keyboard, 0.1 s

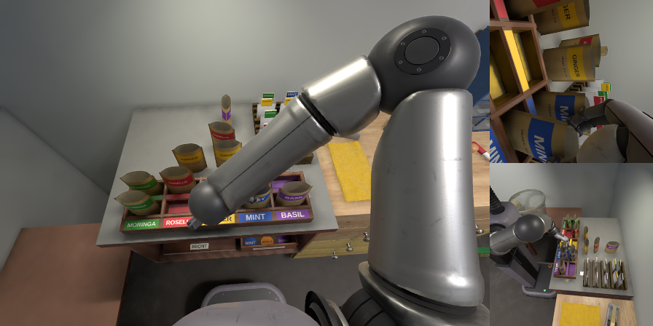R 22 482 236, 53 85 2, -9 4 100, 28, tips 13 17 105, 20 58 105, 5 57 106, -8 35 50. Base. Head -4 57. Camera 589, 0 84 54, 100 0 0

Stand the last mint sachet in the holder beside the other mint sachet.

> x3 thumb 0 -3 0 index 0 2 0 middle 0 2 1
